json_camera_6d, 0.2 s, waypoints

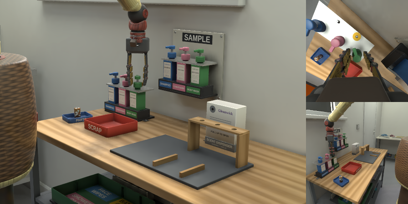R -65 -91 1867, -1 97 24, 99 4 -13, 46. Base. Camera 517, 1 -97 -23
{"arm": {"position": [-0.065, -0.091, 1.867], "rotation": [0.136, -0.233, 0.963, 0.991, 0.044, -0.129], "gripper": 0.046}, "base": [0.000, 0.000, 0.000]}

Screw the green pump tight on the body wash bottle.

{"arm": {"position": [-0.065, -0.089, 1.867], "rotation": [0.142, -0.232, 0.962, 0.990, 0.045, -0.135], "gripper": 0.026}, "base": [0.000, 0.000, 0.000]}
